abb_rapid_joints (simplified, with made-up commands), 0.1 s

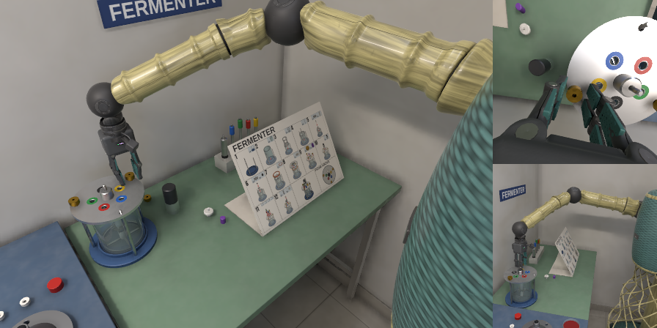R joints 100 14 59 66 -68 -68 -111, 918 -16 206, 0 -1 -100, 39 92 -1, 38. Torso joints 749. Base. Camera 208 408 784, 46 -66 -59, -83 -56 -2
MoveAbsJ [99.6,13.5,58.7,65.9,-68.5,-68.5,-111.2], v10, fine, tool0;
g_MoveTo 37.5;
Set_torso [749.3];
Set_base [0.0,0.0,0.0];

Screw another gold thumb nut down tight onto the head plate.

MoveAbsJ [99.5,13.7,59.0,66.1,-68.8,-68.7,-113.9], v20, fine, tool0;
Set_base [-0.1,0.0,0.0];
